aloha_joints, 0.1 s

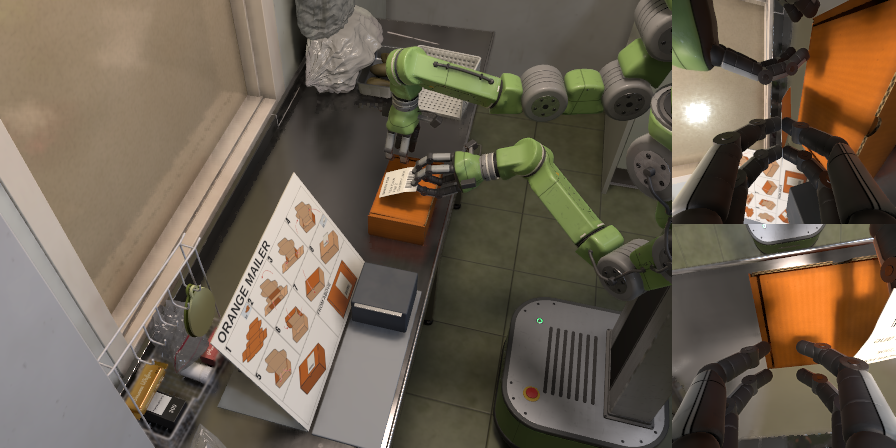R joints -13 15 60 36 53 -140 -17, 589 -77 912, 3 -1 -100, 11 99 -1, 28, tips 18 -22 147, 18 22 147, -18 22 147, -18 -22 147. L joints -44 -36 54 88 -36 -72 78, 526 36 940, 93 12 -34, -34 -5 -94, 0, tips 18 3 145, 18 -9 145, -18 -7 146, -18 5 145. Torso joints 677. Base. Camera 350 1084 1998, 23 -62 -75, -96 -29 -5
[-0.760, -0.630, 0.935, 1.541, -0.633, -1.262, 1.369, 0.00, 0.018, 0.003, 0.145, 0.018, -0.009, 0.145, -0.018, -0.007, 0.146, -0.018, 0.005, 0.145, -0.225, 0.260, 1.043, 0.624, 0.931, -2.442, -0.296, 0.22, 0.018, -0.022, 0.147, 0.018, 0.022, 0.147, -0.018, 0.022, 0.147, -0.018, -0.022, 0.147, 0.677, 0.000, 0.000, 0.000]

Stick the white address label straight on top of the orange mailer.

[-0.750, -0.640, 0.935, 1.551, -0.631, -1.252, 1.364, 0.00, 0.018, -0.005, 0.141, 0.018, 0.005, 0.139, -0.018, 0.007, 0.140, -0.018, -0.005, 0.140, -0.234, 0.264, 1.042, 0.621, 0.927, -2.442, -0.288, 0.22, 0.018, -0.022, 0.147, 0.018, 0.022, 0.147, -0.018, 0.022, 0.147, -0.018, -0.022, 0.147, 0.677, 0.000, -0.026, 0.000]
